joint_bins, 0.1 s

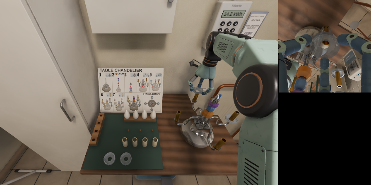R joints 12 29 60 2 82 78, 559 -117 226, -2 1 -100, -1 -100 -1, 51, tips 0 -34 146, 29 17 146, -28 16 146. Torso joints 220. Base. Head 0 41. Camera 60 210 636, 75 0 -66, 0 -100 0

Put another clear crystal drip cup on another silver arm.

128 129 128 128 128 128 65 128 128 128 128 128 128 128 128 128 128 128 128 128 128 128
